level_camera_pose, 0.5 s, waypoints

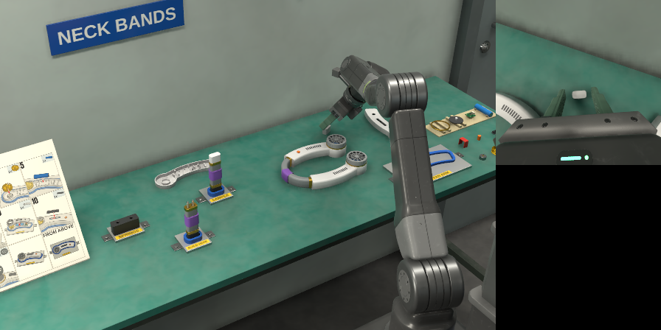R 241 1132 1872, -49 81 31, 54 0 84, 50. Base. Camera 1974, 0 57 82, 100 0 0
R560783718451581531554500584050 B500500500

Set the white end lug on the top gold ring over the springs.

R560788719451581531554500584050
